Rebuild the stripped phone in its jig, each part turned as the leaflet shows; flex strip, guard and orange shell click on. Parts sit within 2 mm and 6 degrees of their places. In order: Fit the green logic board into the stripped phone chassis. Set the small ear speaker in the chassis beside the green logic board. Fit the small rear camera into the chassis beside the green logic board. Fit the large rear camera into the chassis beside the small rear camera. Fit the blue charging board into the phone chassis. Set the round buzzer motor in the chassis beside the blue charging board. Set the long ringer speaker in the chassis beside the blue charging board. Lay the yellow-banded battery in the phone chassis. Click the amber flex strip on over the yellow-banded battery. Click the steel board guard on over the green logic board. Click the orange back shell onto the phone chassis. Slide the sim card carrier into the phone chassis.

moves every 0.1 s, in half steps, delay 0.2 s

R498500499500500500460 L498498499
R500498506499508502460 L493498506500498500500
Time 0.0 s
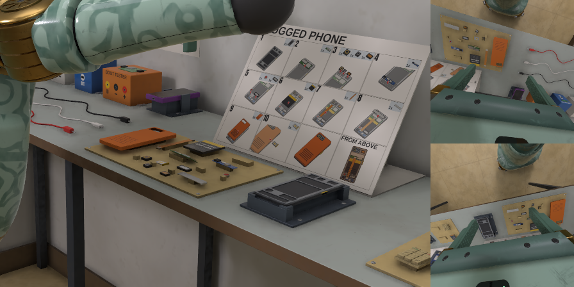C516 R489539517500600499430500571110e521513459 L463532599499600500430500571110e395488621

R502498520497522501473e504492517 L486500513500494500500
R505498539497540503500e505488535 L474500526500490500500
R505498554494554504500e508490553 L463500537500488500500
R508498568491562505500 L458498543500486500500
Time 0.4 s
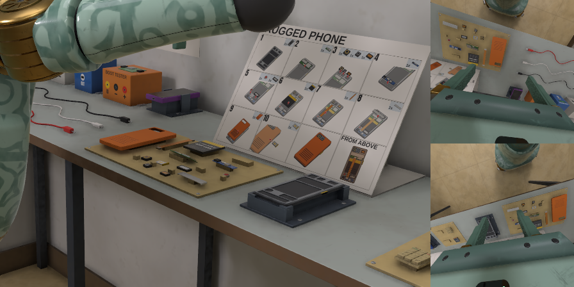C516 R490539521498600498442501582062e522511463 L460532602499600500427500568110e392488623

R512498579491566505500 L458498543500484500500
R515500584492566503500 L458498543500484500500
R515498584491566501500 L456500542500484500500
R516498587491566501500 L456500542500484500500
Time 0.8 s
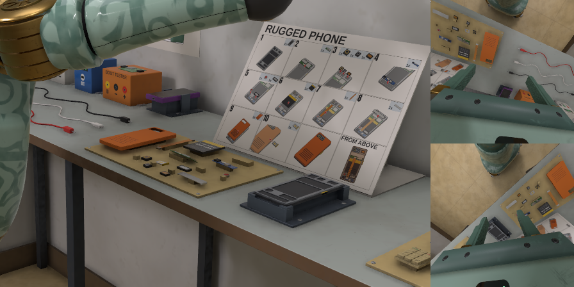C516 R492539537493599493486506599062e523510479 L451532611500600500420500560110e381488627

R516498587491564501500e487486573 L458498543500484500500
R516500585489564500500e482484575 L459498541500484500500
R515500584487564499500e478492578 L456498542499484502500
R512516579487564499500 L456500542499484502500
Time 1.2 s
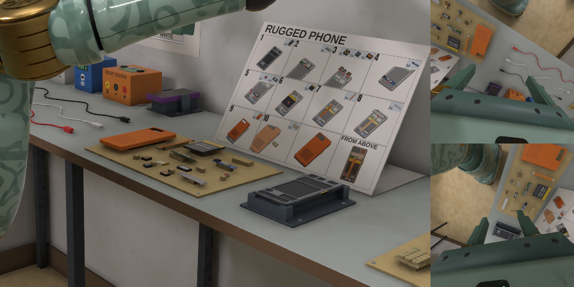C516 R495539556488599488534515593062e520507496 L442532620500600499413500549110e371490630

R511538572486564496500 L458498543500484500500
R507560555486564496500 L464500535502488501500e461498499
R504572541486564496500 L471498527502490501500e472492495
R505580530484564496500 L483498515e484494496
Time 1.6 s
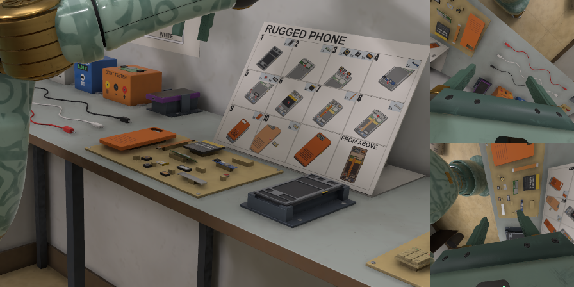C516 R497547571483597484573524565062e516512510 L433532629500600499408500539110e362491631

R501584522483564495500e499556523 L493498506500498500500
R500586515481564494500
R499584513481562494500
R501584509481562494500
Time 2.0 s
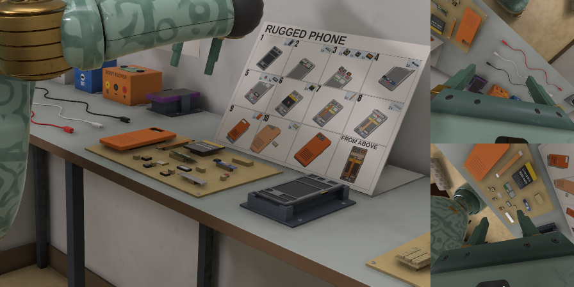C516 R498565576478595480594526520062e516525516 L431532632500600499407500537110e359490631

R500586506480562491500
R498586504478562491500
R499584502478560491500
R499578502476560490500
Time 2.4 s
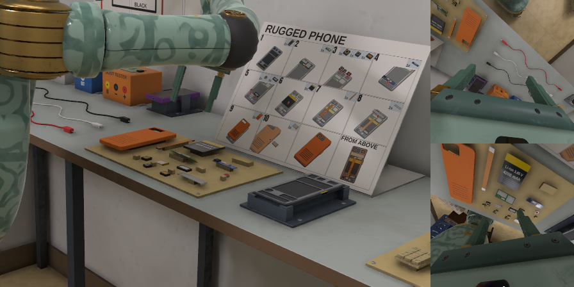C516 R497584578473593476594519472062e514538519 L431532632500600499407500537110e359490631

R499566502476560490500
R498552499480552491500
R498538499484540491500e491514505
R498520499490524494500e496500505
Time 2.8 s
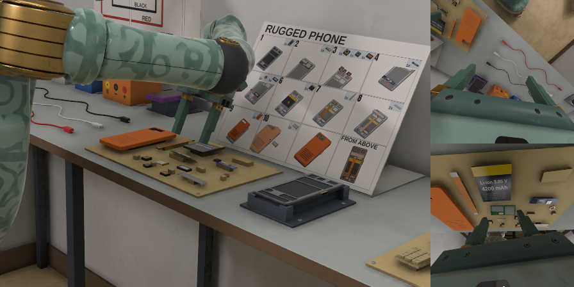C516 R497599578468591472574505433062e511548521 L431532632500600499407500537110e359490631

R500506500
hold
R501498498500500500500
hold
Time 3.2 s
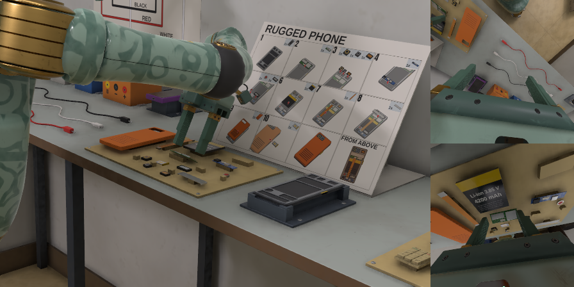C516 R497602578468590471566499425062e510548522 L431532632500600499407500537110e359490631

hold
hold
R498498499 L498498499
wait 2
R499500497
R494508493504498495500
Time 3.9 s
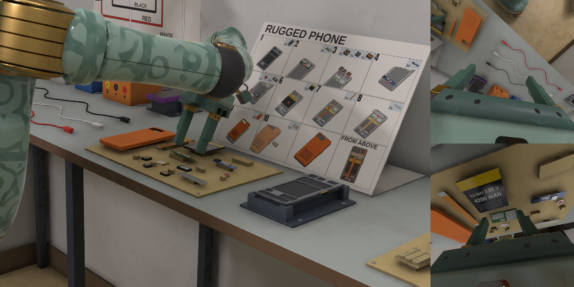C516 R497601578468590471566499425062e510548521 L431532632500600499407500537110e359490631

R492518488506496492500
R493516491505498493500
R496510494
R497504497
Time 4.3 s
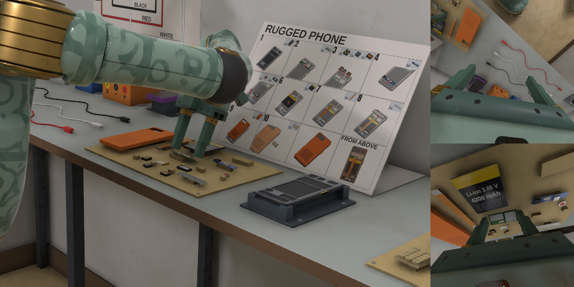C516 R496604576472592473567499426062e512551518 L431532631500600499407500537110e359490631

hold
R498500499
hold
R498500499500500500493
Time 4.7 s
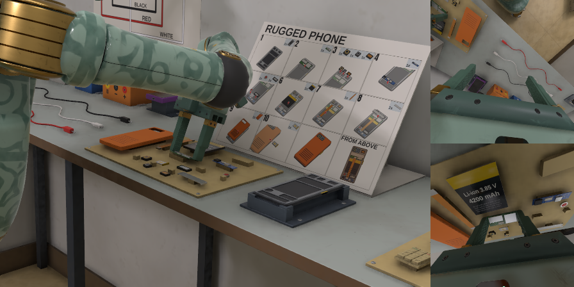C516 R496605576472592473567499426062e512551518 L431532632500600499407500537110e359490631

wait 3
R501500498500500500496
hold
hold
R498500499
hold
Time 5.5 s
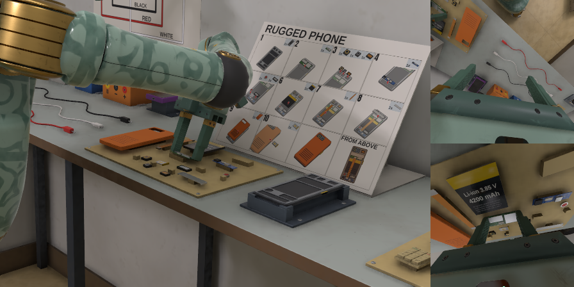C516 R496605576472592474567499426057e512551518 L431532632500600499407500537110e359490631

R498498499
R498490499
R501476498
R512460498502500496500
R526452494505498493500
R549454475511498489500
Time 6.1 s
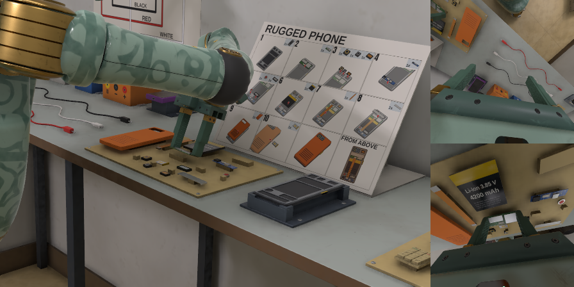C516 R497600576473593474567499426057e513548518 L431532632500600499407500537110e359490631

R571462454514500488500
R586476434514500487500
R588492424513498486500
R588498420513498486500
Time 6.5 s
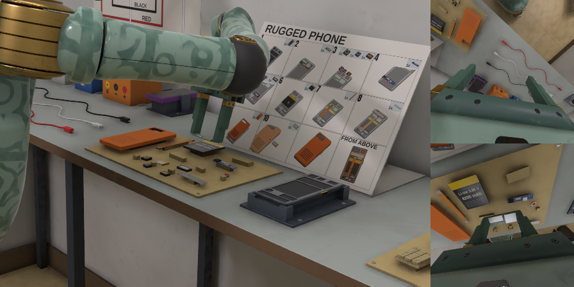C516 R511592567481597483568500426057e520543504 L431532632500600499407500537110e359490631

R586498419513500486500e518502399
R587498417513500484500e510504398
R585500416513500484500
R586500419513500486500
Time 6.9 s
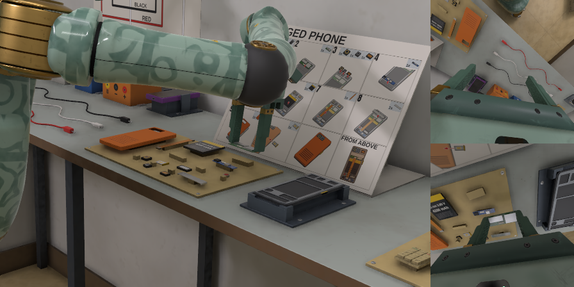C516 R530592550492599493568500427057e525543482 L431532632500600499407500537110e359490631

R586502423513498486500
R580506434513498484500
R566510447513500484500
R545518465512500488500
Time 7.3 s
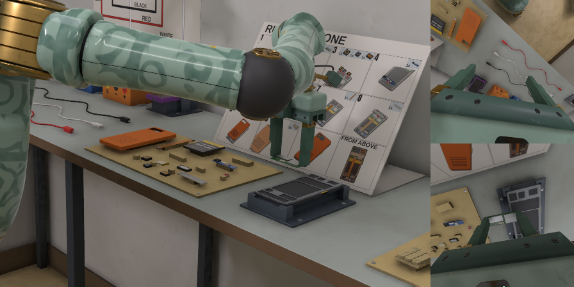C516 R549593534503600503569500428057e524542464 L431532632500600499407500537110e359490631

R527520483508500490500
R514514493
hold
L498498499
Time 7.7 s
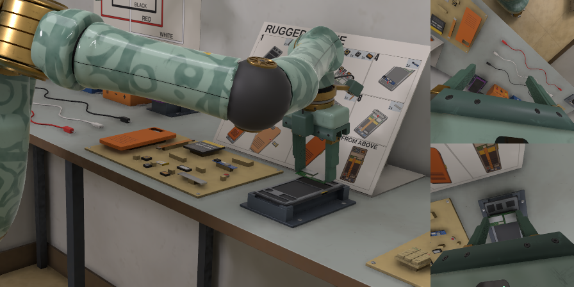C516 R556597529510599509569500428057e522544458 L431532632500600499407500537110e359490631

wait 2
R496504498
R497508497
R499510497
R500508500
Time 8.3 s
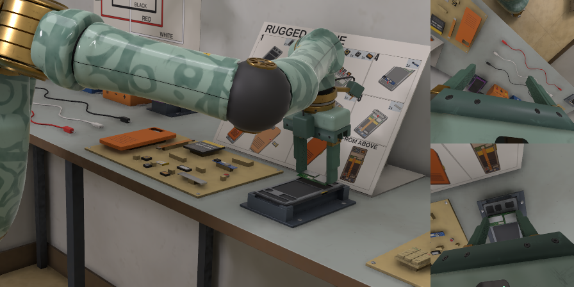C516 R556598529510599509569499428057e522544457 L431532632500600499407500537110e359490631

hold
R498502499501500498500
hold
hold
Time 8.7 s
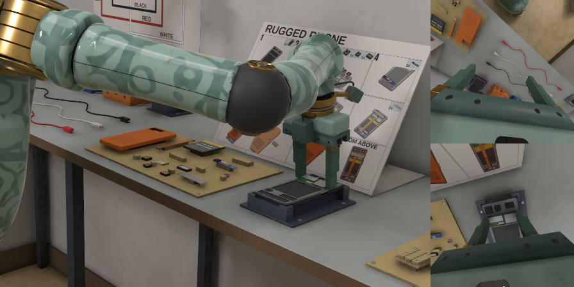C516 R556599529510599509569499428057e522545457 L431532632500600499407500537110e359490631

hold
R498500499499500502510
R498500499500500500504
R500500500
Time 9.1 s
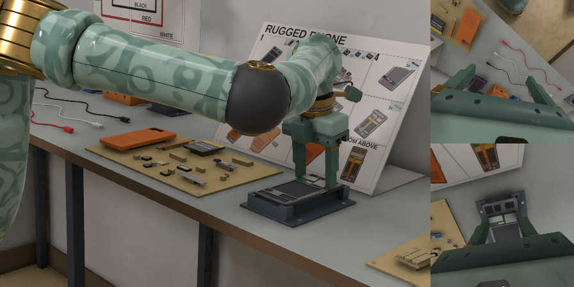C516 R556599529510599508569499428066e522544457 L431532632500600499407500537110e359490631

R501500498502500501500
hold
hold
hold
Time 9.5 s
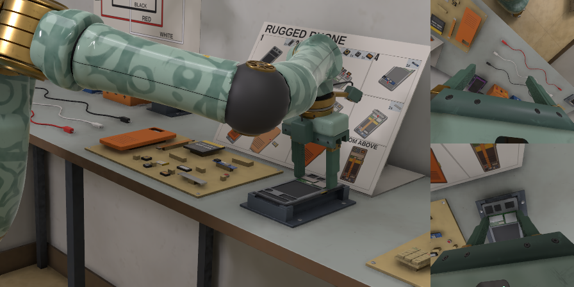C516 R556599529510599509569500428061e521545457 L431532632500600499407500537110e359490631

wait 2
R498492499
R492482499
R474474504
R452472512499500502500
R421480523497500503500
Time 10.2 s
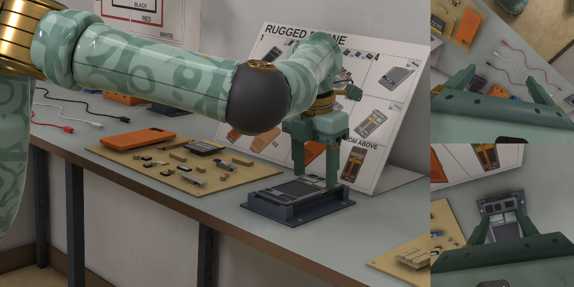C516 R554597528510599509569500428061e521543456 L431532632500600499407500537110e359490631

R397490533496500505461
R383496540495500507500
R376498543495500507500
R373498544495500507500
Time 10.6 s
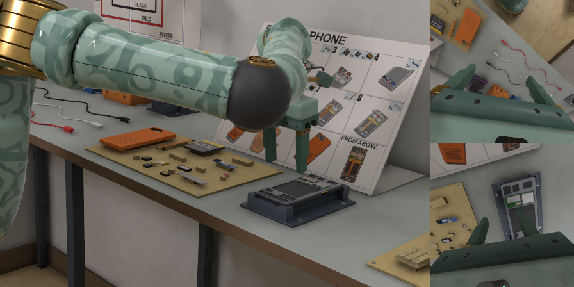C516 R536593534508599507569500428037e522544460 L431532632500600499407500537110e359490631

R373500544495500507500
R373502544495500507500
R376506543495500507500
R394520536496500505500
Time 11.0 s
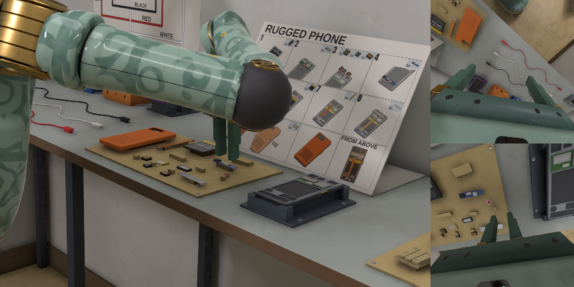C516 R510593543505600504569500427022e524547474 L431532632499600499407500537110e359490631

R417534528496500505500
R448540515496500505500
R475534507496500505500
R490522502
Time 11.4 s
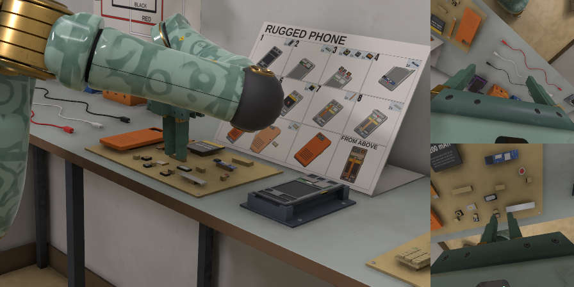C516 R489598550502600501569499427022e522553487 L431532632500600499407500537110e359490631

hold
hold
hold
R501508498502498501500
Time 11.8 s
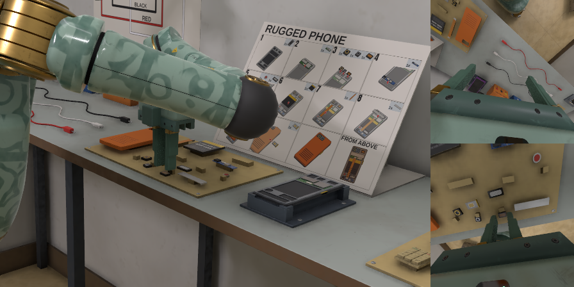C516 R487602551500600499568499427022e521555488 L431532632500600499407500537110e359490631

R501516498502496501500
R499516497
R500510500
hold
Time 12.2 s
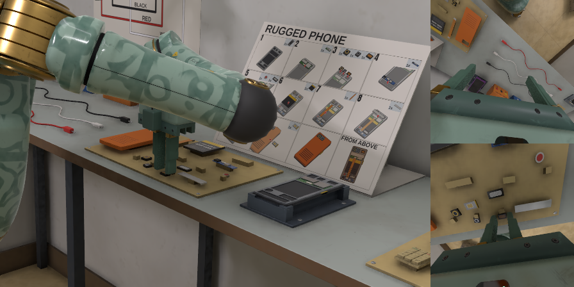C516 R487605551499600500570500428022e521557487 L431532632500600499407500537110e359490631

hold
hold
R498498499500500500493
hold
R498500499500500500496
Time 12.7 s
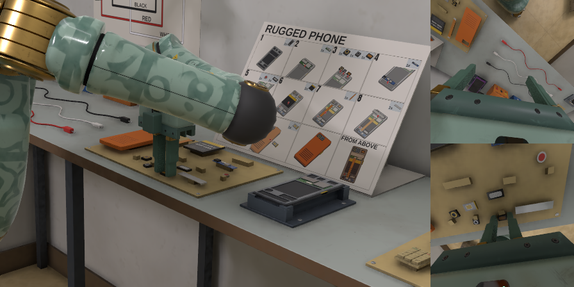C516 R487605551500600500570500428020e521557487 L431532632500600499407500537110e359490631

hold
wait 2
R501488498
R501476498
R508458497
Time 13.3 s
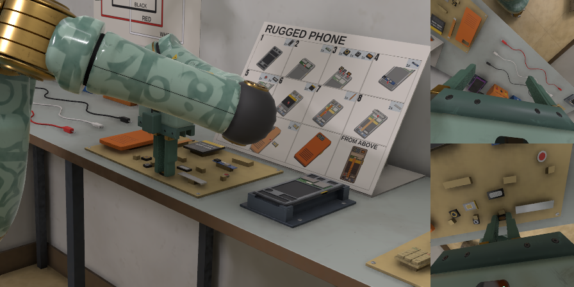C516 R487605551499600500570500428017e521556487 L431532632500600499407500537110e359490631

R520448493
R553450483
R584460475
R605476468
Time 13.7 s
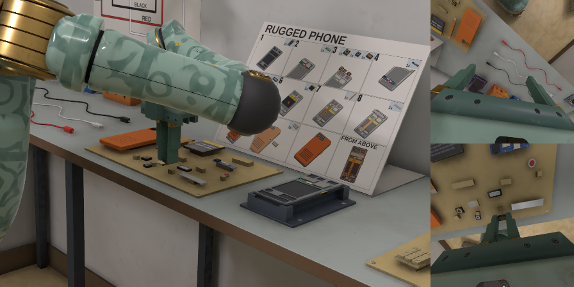C516 R491596550500600500570500429017e523550484 L431532632500600499407500537110e359490631

R614490466
R617496465
R619498463
R619500463
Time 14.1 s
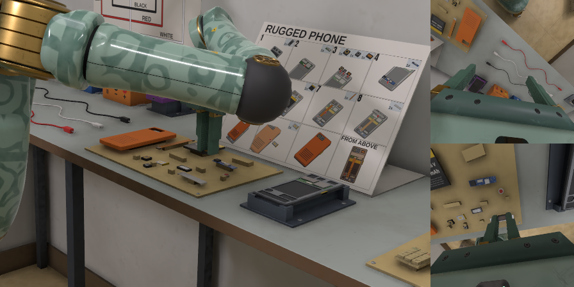C516 R514592543499600499570500428017e524544471 L431532632500600499407500537110e359490631

R621500464
R619500463
R617502465502502496500
R605506468
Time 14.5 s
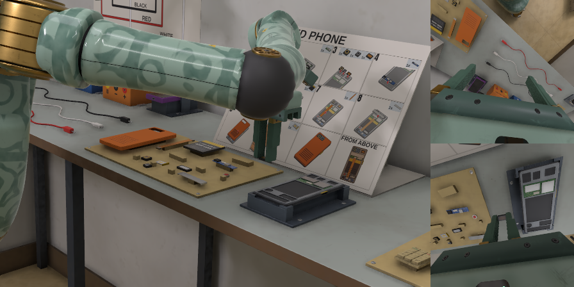C516 R537592537499600499570500429017e524541466 L431532632500600499407500537110e359490631

R584512475
R556520485499500497500
R532524492
R514516497
